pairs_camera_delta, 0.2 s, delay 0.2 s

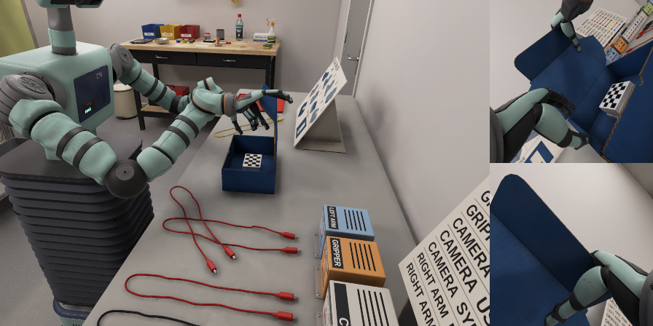R 90 -137 836, 81 54 21, 57 -68 -46, 81, tips 12 -11 103, 17 89 104, 4 90 105. L 7 -117 1054, 39 89 24, -76 17 63, 46, tips 12 -11 105, 18 -70 105, 3 -69 106. Base. Camera 532, 1 -86 -50

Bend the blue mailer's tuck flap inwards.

R: position x=-2 y=+20 z=+7 rotation rx=-0.8 ry=+3.5 rz=-6.0 thumb thumb_x=+0 thumb_y=+0 thumb_z=+0 middle middle_x=+0 middle_y=+0 middle_z=+0 | L: position x=+2 y=+7 z=+3 rotation rx=-0.1 ry=+0.1 rz=-0.2 grip=+16 thumb thumb_x=+2 thumb_y=+16 thumb_z=-1 index index_x=+0 index_y=+0 index_z=+0 middle middle_x=+0 middle_y=+0 middle_z=+0 | base forward=+0 left=+0 turn_left=+0.0
